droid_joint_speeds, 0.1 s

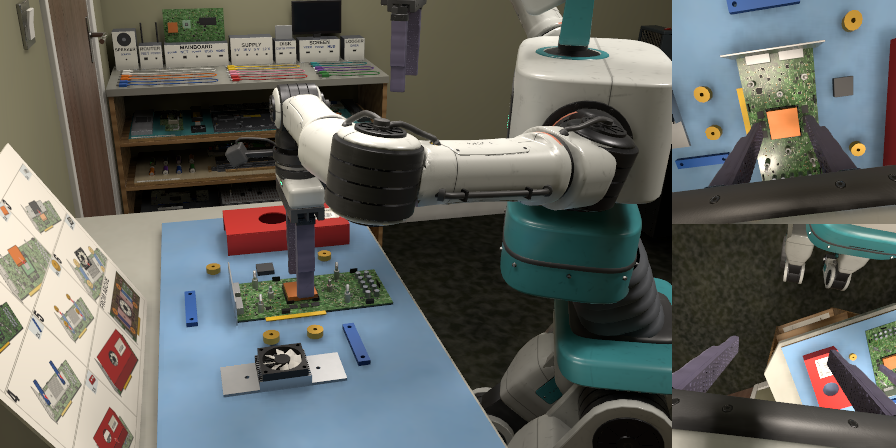R joints 145 38 -106 106 -44 98 -115, 339 -155 1126, 0 0 -100, 0 100 0, 128. L joints 103 49 -100 112 -82 87 90, 422 209 898, 0 0 -100, 48 -88 0, 62. Torso joints 297. Base. Camera 137 1061 1393, 24 -88 -41, -97 -26 0

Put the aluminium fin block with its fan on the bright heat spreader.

[0.00, -0.01, 0.00, -0.01, 0.01, 0.01, 0.00, 0.00, 0.16, 0.10, 0.11, -0.01, 0.16, 0.21, -0.10, 0.41, -0.004, 0.000, 0.000, 0.00]
